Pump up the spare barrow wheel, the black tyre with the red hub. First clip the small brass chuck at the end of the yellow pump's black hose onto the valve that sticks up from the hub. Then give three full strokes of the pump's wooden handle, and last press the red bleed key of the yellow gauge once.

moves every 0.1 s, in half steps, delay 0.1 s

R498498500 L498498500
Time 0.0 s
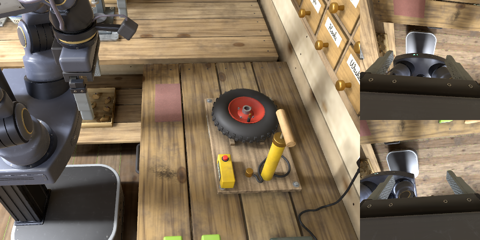C548 R460616371500600500504500400110e387581385 L468616456500600500504500400110e407583497

R502504498502500498500
R510514496504500496460
R527532487508502490460 L496500502
R545550478511502485460
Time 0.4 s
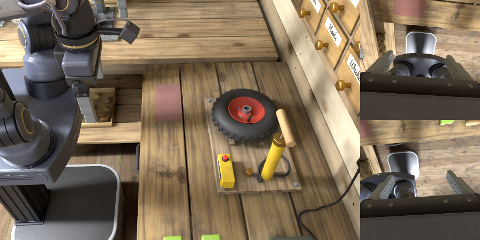C548 R462618370502600502504502400105e387581385 L468616456500600500504500400110e407583497

R563570469517504479460
R575582466519504475460
R581584474517504473472
R583584486513502475500
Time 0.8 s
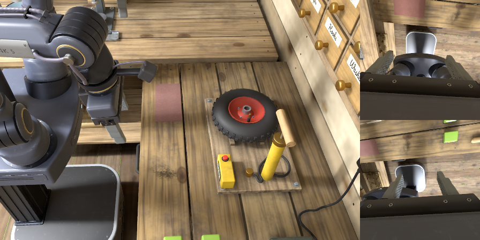C548 R475633364516598514502513401070e389582375 L468616456500600500504500400110e407583498

R588582506507502476500
R591578526501502476500
R592574546495504476500
R593570556491504478500
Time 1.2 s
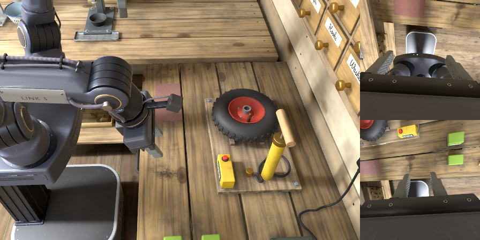C548 R494650365531593517503517402042e396589355 L468616456500600500504500400110e407583498

R595572560489502478500
R595570560491502478500
R593570558491502478500e597544485
R593570558489502480500e602544499
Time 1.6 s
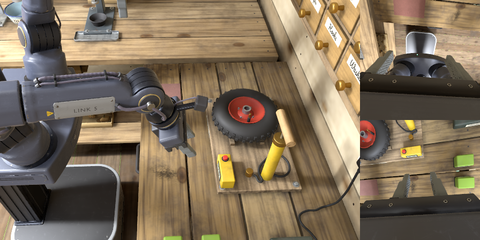C548 R513666377544589511503511401042e412598344 L468616456500600500504500400110e406583498

R595572558489502480500e605544515
R595570558491504478500e603542529
R589572552491504480500e596544534
R580574544493502484500
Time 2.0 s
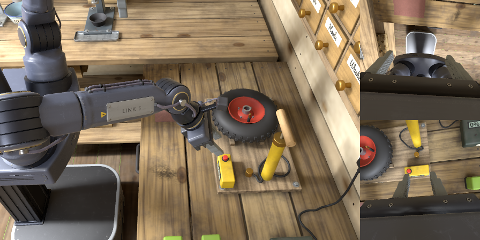C548 R533681388556583504502504400042e433607346 L468616456500600500504500400110e406583498

R570578531493502488500
R559582517496500492500
R548576508498500494500
R540570502
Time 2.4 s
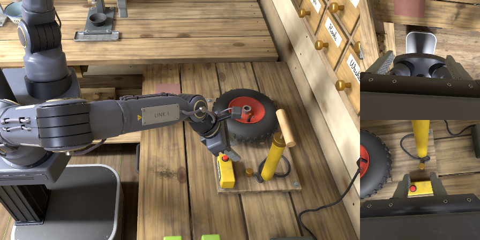C548 R546698394561579501502500400042e450618353 L468616456500600500504500400110e406582498

R528554499e534546506
R516534499
R508516500
hold
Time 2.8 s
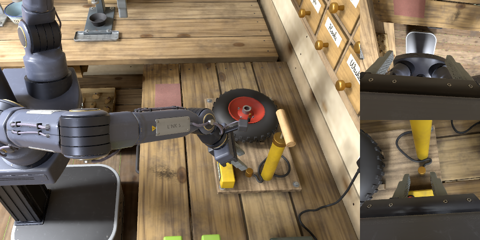C548 R552709394562579501501500400042e457626355 L468616456500600500504500400110e406582498

hold
hold
R498498500
hold
R498496500
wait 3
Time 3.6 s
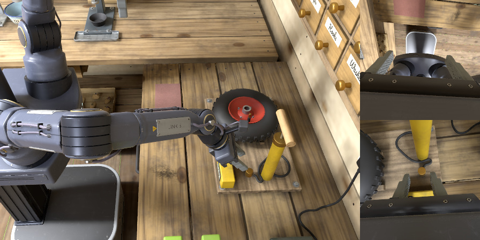C548 R552709394562579501501500400042e457627355 L468616456500600500504500400110e406582498

R502508500
R508522498500500502500
R518538497
R524546495500500502500
R524544497500500502500
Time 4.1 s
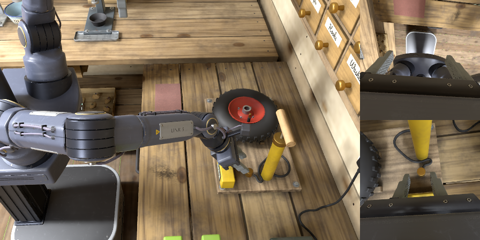C548 R554712394561579501501500400042e459630356 L468616456500600500504500400110e406582498

R522534499
R516524501
R510514502
R504506502
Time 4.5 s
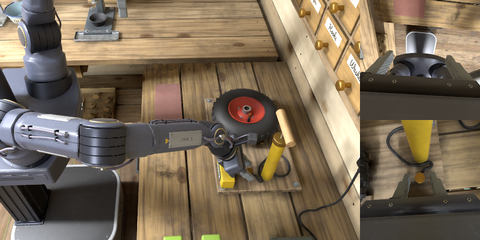C548 R559721393560580501501500400042e463638358 L468616456500600500504500400110e406582498

hold
hold
R498498500500500500460
R498498500500500500460
R498498500500500500460
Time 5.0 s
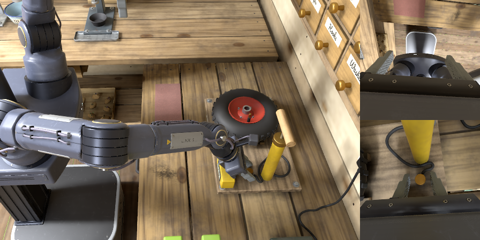C548 R560722393560580501501500400042e464639358 L468616456500600500504500400110e406582498

R498498500500500500465
hold
hold
R498496502
R498486502
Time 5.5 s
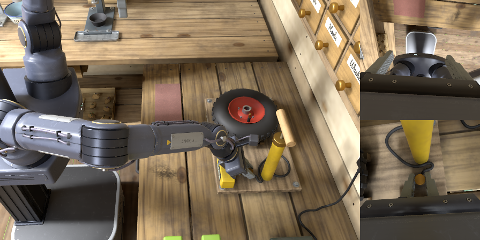C548 R560722393560580501501500400021e464639358 L468616456500600500504500400110e406582498

R498470502
R498448500
R498430502e486474493
R499422514e488474499
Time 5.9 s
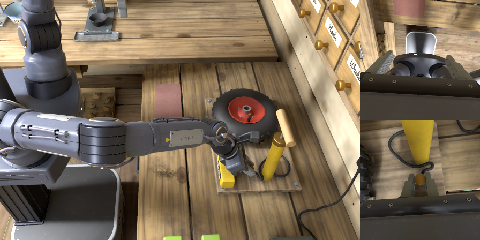C548 R560717393560580501501500400021e463636358 L468616456500600500504500400110e406582498

R499424528
R503438556500498500500
R506450580500496498500
R507462596
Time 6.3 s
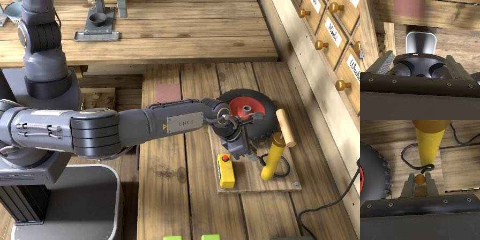C548 R560702398560580501502500400021e461630360 L468616456500600500504500400110e406583498

R507464602500496500500e525504561
R507466604500494500500e525510563
R509468602e523510567
R506476590500496498500e519510563
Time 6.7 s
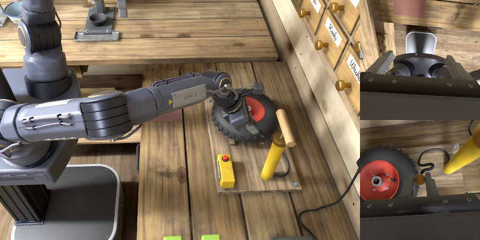C548 R562696416560580503504500400021e465630372 L468616456500600500504500400110e406583498

R503488572
R502504548
R501514528500498500500
R501514514
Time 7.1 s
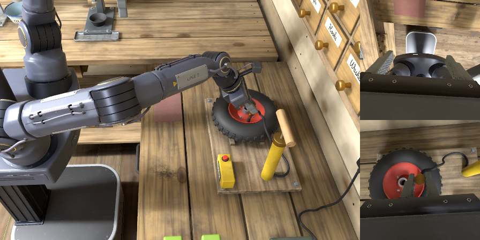C548 R563693434560580504506500400021e468632383 L468616456500600500504500400110e406583498

R498510508
R498504504
hold
hold
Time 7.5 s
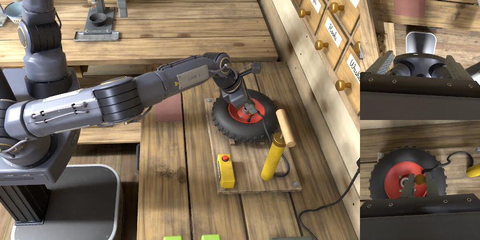C548 R564696436560580504507500400021e469633384 L468616456500600500504500400110e406583498

hold
R496504496
R496510494
R496512494
R496510498
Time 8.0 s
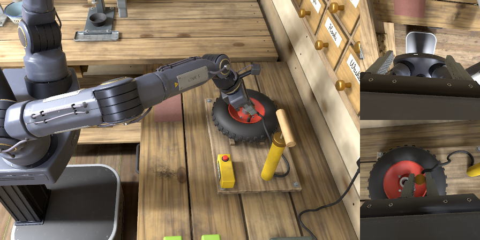C548 R564697436560580504507500400021e469633384 L468616456500600500504500400110e406583498

R498510500
R498510500
hold
hold
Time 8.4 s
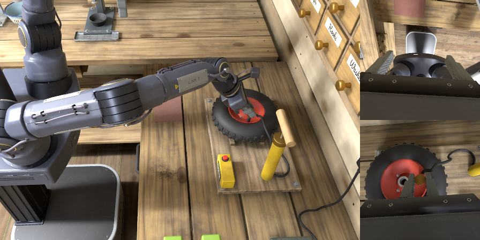C548 R563699435560580504507500400021e469634384 L468616456500600500504500400110e406583498

R498498500
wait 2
R498504500
R498508500
R498510500
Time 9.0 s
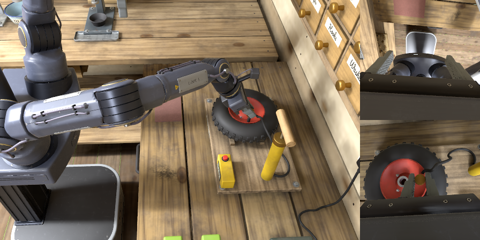C548 R563700435560580504507500400021e469634384 L468616456500600500504500400110e406583498

R498510500
R498510500
R496510500
R496516500
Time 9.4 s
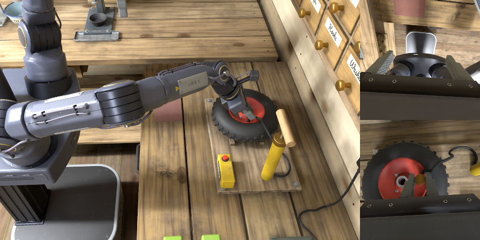C548 R564702435560580504507500400021e470635384 L468616456500600500504500400110e406583498

R496520500
R496524500
R496528500
R496534500
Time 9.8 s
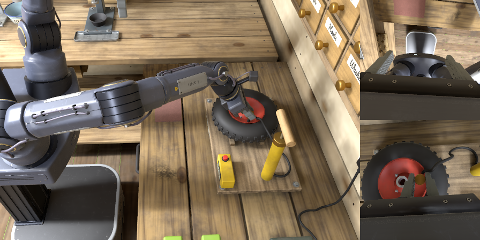C548 R564702435561579505507500400021e470635384 L467616456500600500504500400110e406583498

R496538500
R498500500500500502500
hold
hold
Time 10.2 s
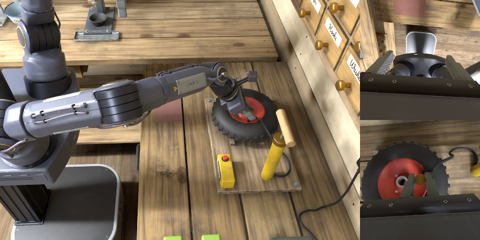C548 R564702435562578505507500400021e470635384 L467616456500600500504500400110e407583497

R498498500500500502500
hold
hold
R496496500500500502500
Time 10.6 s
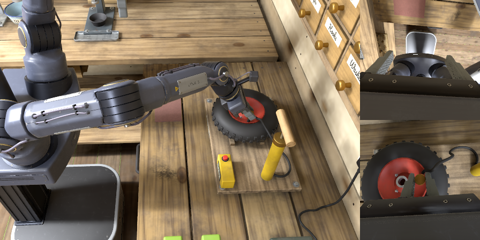C548 R564702435561579505507500400021e470635384 L468616456500600500504500400110e406583498

R496494500
hold
hold
hold
R496496500498500500529
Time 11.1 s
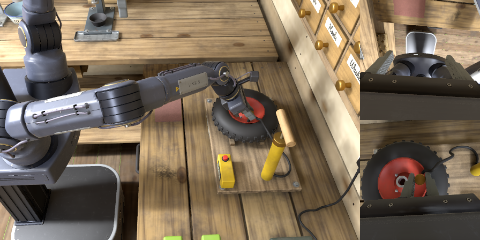C548 R564702435560580505508500400021e470635384 L468616456500600500504500400110e406583498

hold
hold
hold
hold
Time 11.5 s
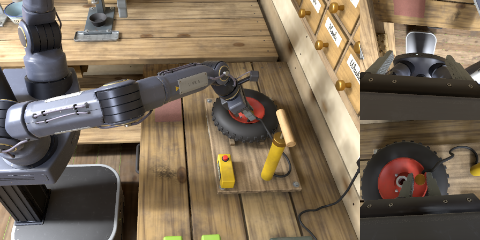C548 R564702435560580504508500400026e470635384 L468616456500600500504500400110e406583498

hold
R498500498
R494490498496498498500
R488476497488496497500
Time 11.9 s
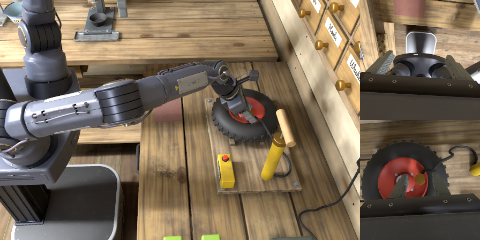C548 R563702435560580504508499400050e470635384 L468616456500600500504500400110e406583498

R482456493478490493500
R479444485467484490500
R483440473457480488500
R488444461449476486500e480460501
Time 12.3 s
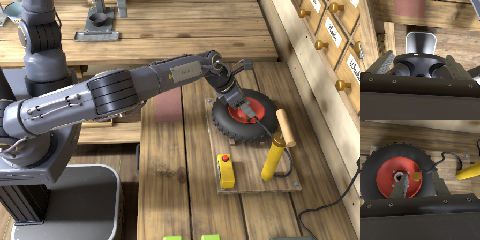C548 R560693433565576495516481403050e467628385 L468616456500600500504500400110e406583498

R496450452445476485500e480466497
R500454448445476485500
R502452448443474483500
R502452450445474483500
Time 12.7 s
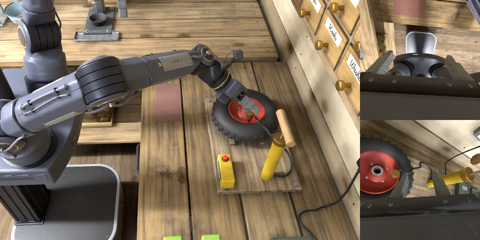C548 R560683423575563481527444422050e462619385 L468616456500600500504500400110e406583498

R500452450445474483500
R500452450445476485500
R500452452445474485500
R502452454445474485500e479478481
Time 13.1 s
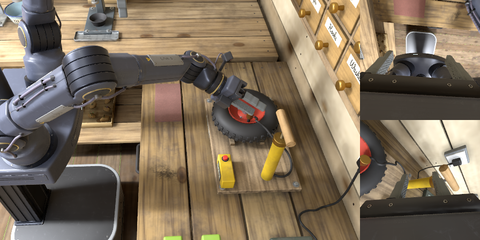C548 R560673413586544474530416456050e457612383 L468616456500600500504500400110e406583498

R504454454447476484500e483484479
R510460457451478484500
R526476465465484488500
R543490472478490493500
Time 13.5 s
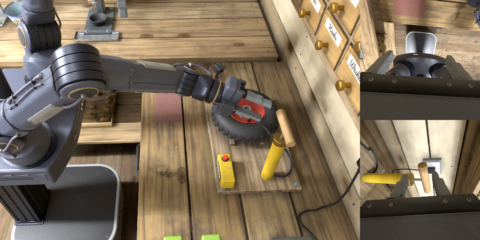C548 R562665405593527477526404490050e453608379 L468616456500600500504500400110e406583498

R553502479
R551506486496498498500
R538506492
R522504495
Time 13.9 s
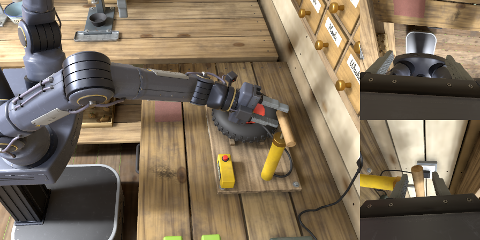C548 R573666400595522479523403502050e457613379 L468616456500600500504500400110e406583498

hold
R500498500
hold
hold
R498498500
R498498500500500500476
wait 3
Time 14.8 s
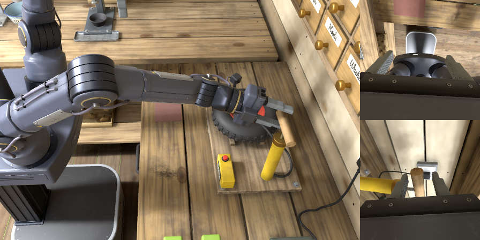C548 R575666399595522479523403501050e458615380 L468616456500600500504500400110e406583498

hold
hold
R498490500
R500472500
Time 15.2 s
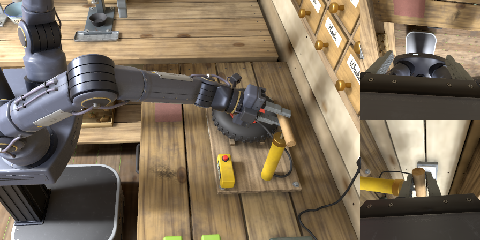C548 R575666399595522479523403501027e458615380 L468616456500600500504500400110e406583498

R500448500
R500414500
R500392500
R500374502
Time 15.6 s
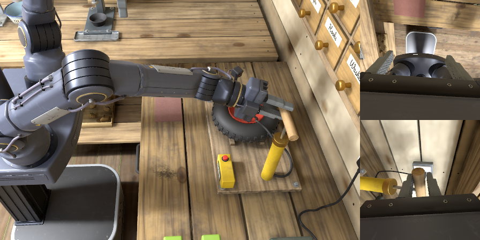C548 R575658399595523479524403501027e455611380 L468616456500600500504500400110e406583498

R500374502
R500384502
R500396502
R500426502
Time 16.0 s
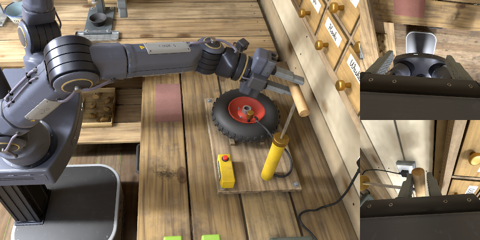C548 R575638399595523479524403501028e449604381 L468616456500600500504500400110e406583498

R500454502
R500486502
R500510502
R500550502e514514495
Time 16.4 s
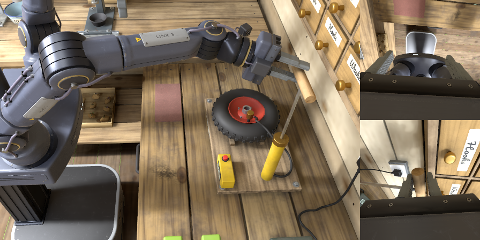C548 R575627399595523479524403501028e448603381 L468616456500600500504500400110e406583498

R500590500
R500614500
R498620500
R498622500
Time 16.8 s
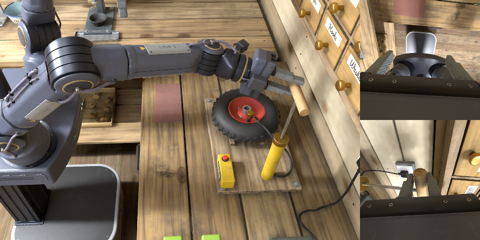C548 R576638399595522479523403501027e451606381 L468616456500600500504500400110e406583498

R498614500
R496592500
R496566500
R496536500
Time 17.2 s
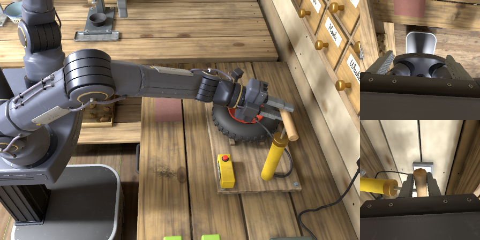C548 R576661399595522479522403501027e457614381 L468616456500600500504500400110e406583498

R496510500
R496474500
R496440500
R498400502
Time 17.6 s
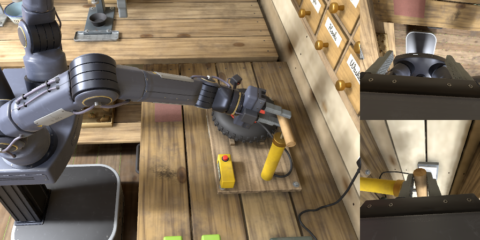C548 R576667399595522479523403501027e458615381 L468616456500600500504500400110e406583498

R498374502
R498364502
R498364502e472472497
R498374502
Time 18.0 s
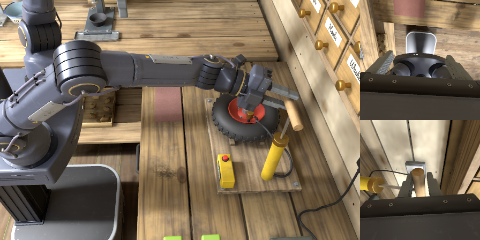C548 R576647399595524479524403501029e452607381 L468616456500600500504500400110e406583498

R498390502
R498422502
R498450502
R498480502
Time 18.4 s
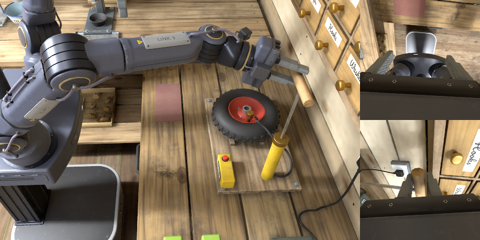C548 R576629399595524479525403501029e448604381 L468616456500600500504500400110e406583498

R498506502
R498546502
R498592502
R500618500
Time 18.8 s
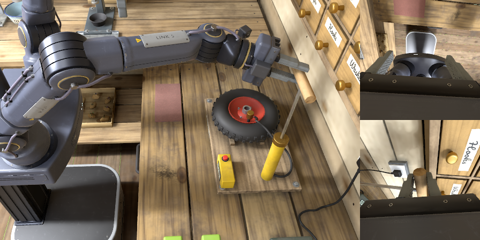C548 R576630399595522479523403501027e448604381 L467616456500600500504500400110e406583498

R500624500
R498624500
R496620500
R496598500e534542492
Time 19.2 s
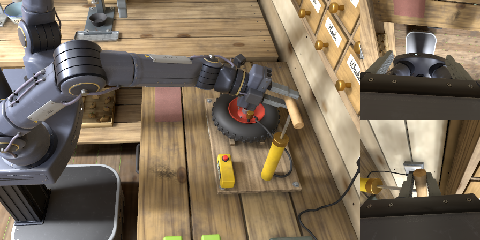C548 R576652399595521479522402501027e454609382 L468616456500600500504500400110e406583498

R496568500
R496538500
R496514500
R496474500
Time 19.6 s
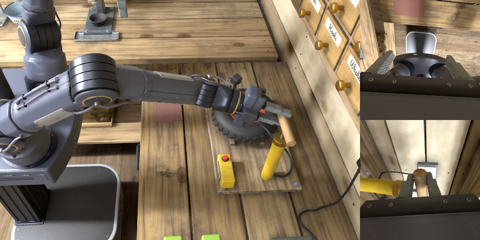C548 R576667399595522479522403501027e459616381 L468616456500600500504500400110e406583498

R496440500
R498402500
R498368500
R498352500
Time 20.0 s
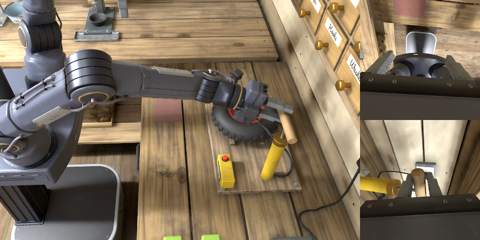C548 R576661399595524479525403501029e456612381 L468616456499600500504500400110e406583498

R498352500
R498366500500500494506
R498386500
R498412500
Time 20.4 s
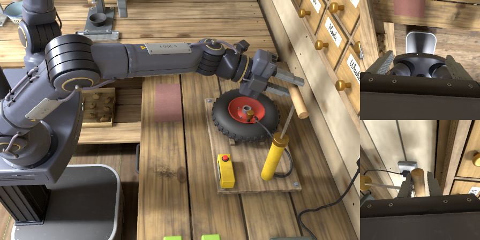C548 R576637399595524479525403501030e449604382 L468616456500600500504500400110e406583498

R498440500
R498472500
R498498500
R498538500
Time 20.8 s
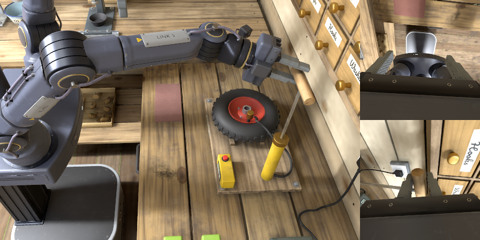C548 R576628399595524479525403501029e448603382 L468616456500600500504500400110e406583498

R498590500500500500510
R500618502e530532499
R500624500e536538496
R498624500e538542498
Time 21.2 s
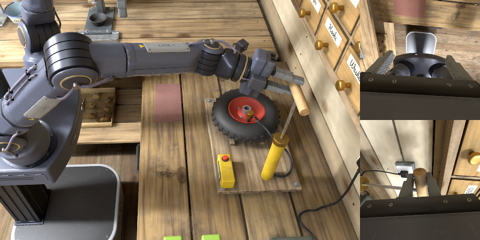C548 R576641399595522479522403501027e450605382 L468616456500600500504500400110e406583498

R496618500500500502489e538544500
R496592500
R496566500
R496536500
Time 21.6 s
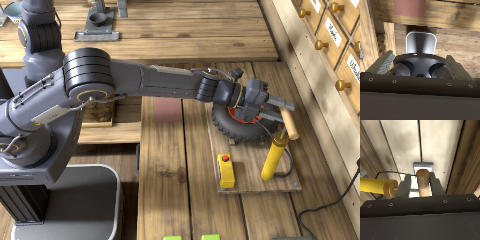C548 R576663399595522479523403501034e457613381 L468616456500600500504500400110e406583498

R496518500
hold
R496502500500500500519
R496500500
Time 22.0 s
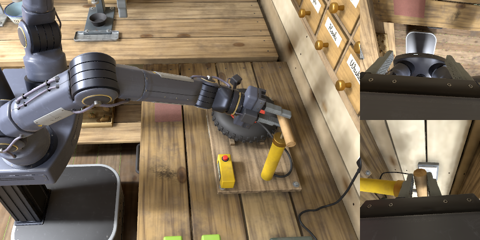C548 R576668399595522479522403501027e459615381 L468616456500600500504500400110e406583498

R496498500
hold
R498494500
hold
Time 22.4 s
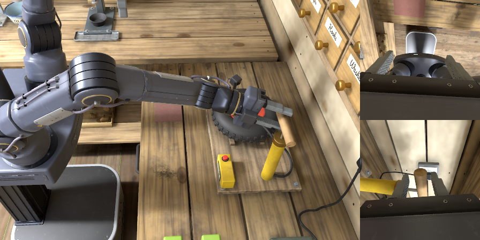C548 R576668399595522479523403501046e458615381 L468616456500600500504500400110e406583498

hold
hold
hold
R484496503
R470494505500500502460
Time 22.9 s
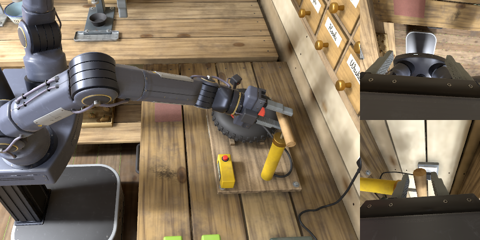C548 R576667399595522479523403501046e458615381 L468616456500600500504500400110e406583498

R448496510500498506460
R432506511501498514460
R430528507503494526500
R436552503506490540460
